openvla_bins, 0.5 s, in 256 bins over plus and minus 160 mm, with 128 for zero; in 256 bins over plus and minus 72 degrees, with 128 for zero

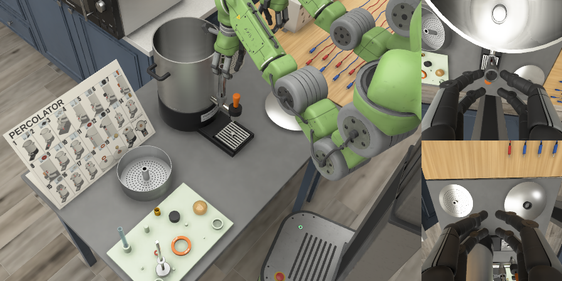R 209 -398 1516, -1 59 81, 75 54 -39, 12, tips 19 -14 146, 18 14 147, -18 14 147, -18 -14 146. L 53 -216 1320, -1 59 81, 55 -67 50, 27, tips 19 22 146, 18 -22 147, -18 -19 145, -18 19 145. Base. Camera 1256, 1 -59 -81

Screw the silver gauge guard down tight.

128 128 128 128 128 128 24 128 128 128 128 128 128 128 128 128 128 128 128 128 128 128 128 128 128 15 128 124 128 128 133 127 128 131 128 128 125 128 128 128 128
